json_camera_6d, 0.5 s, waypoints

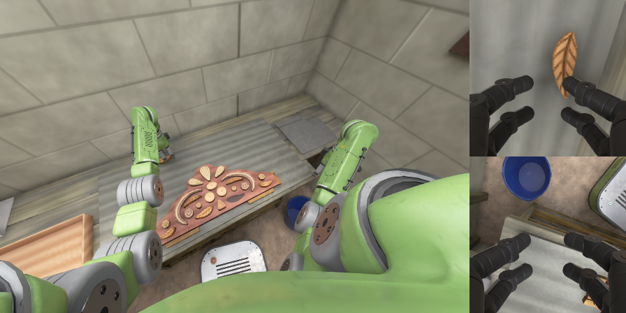R 386 70 699, 0 56 83, -65 63 -42, 33, tips 19 -24 147, 18 24 146, -18 24 146, -18 -25 147. L -347 -9 809, 0 56 83, -56 -68 46, 29, tips 19 22 146, 18 -22 147, -18 -22 147, -18 23 147. Base. Camera 738, 0 -56 -83
{"right": {"position": [0.386, 0.070, 0.699], "rotation": [0.757, 0.544, -0.363, -0.654, 0.627, -0.423], "gripper": 0.033, "thumb": [0.019, -0.024, 0.147], "index": [0.018, 0.024, 0.146], "middle": [-0.018, 0.024, 0.146], "ring": [-0.018, -0.025, 0.147]}, "left": {"position": [-0.347, -0.009, 0.809], "rotation": [-0.826, 0.467, -0.316, -0.564, -0.683, 0.464], "gripper": 0.029, "thumb": [0.019, 0.022, 0.146], "index": [0.018, -0.022, 0.147], "middle": [-0.018, -0.022, 0.147], "ring": [-0.018, 0.023, 0.147]}, "base": [0.000, 0.000, 0.000]}

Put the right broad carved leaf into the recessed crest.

{"right": {"position": [0.386, 0.070, 0.699], "rotation": [0.757, 0.544, -0.363, -0.654, 0.627, -0.424], "gripper": 0.033, "thumb": [0.019, -0.024, 0.147], "index": [0.018, 0.025, 0.146], "middle": [-0.018, 0.024, 0.146], "ring": [-0.018, -0.026, 0.147]}, "left": {"position": [-0.376, -0.016, 0.817], "rotation": [-0.808, 0.489, -0.329, -0.589, -0.672, 0.449], "gripper": 0.029, "thumb": [0.019, 0.022, 0.147], "index": [0.018, -0.023, 0.147], "middle": [-0.018, -0.023, 0.147], "ring": [-0.018, 0.023, 0.147]}, "base": [0.000, 0.000, 0.000]}
